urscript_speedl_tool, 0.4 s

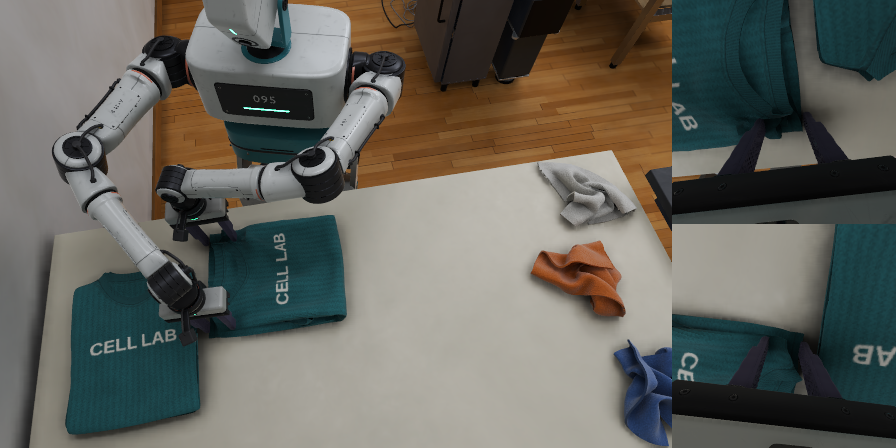R -285 1052 288, 11 99 -2, -99 10 -9, 48. L -309 1052 507, 11 99 1, -99 11 -11, 61. Base. Camera 1871, -2 89 46, 100 2 0

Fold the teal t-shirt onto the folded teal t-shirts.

speedl(in_tool([-0.001, -0.012, 0.003, -0.01, -0.02, 0.00]), a=5) # right
rq_move(178) # right
speedl(in_tool([0.001, -0.010, 0.003, 0.01, 0.00, 0.00]), a=5) # left
rq_move(174) # left
set_base([0.000, 0.000, 0.000])
